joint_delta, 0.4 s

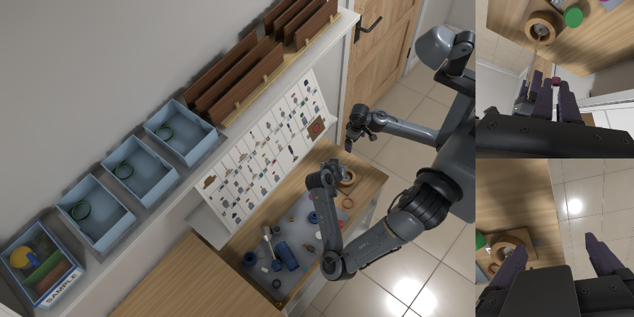R joints 7 -3 -18 95 -2 -102 20, 451 -108 123, 0 0 -100, 0 -100 0, 94. L joints 19 42 -34 119 -66 -30 60, 418 99 225, 29 -54 -79, 88 47 0, 13. Torso joints 576. Base. Camera -17 803 1694, 45 -28 -85, -72 -67 -16

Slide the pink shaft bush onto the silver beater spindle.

R499500500500500501500500 L621436383481451525520487
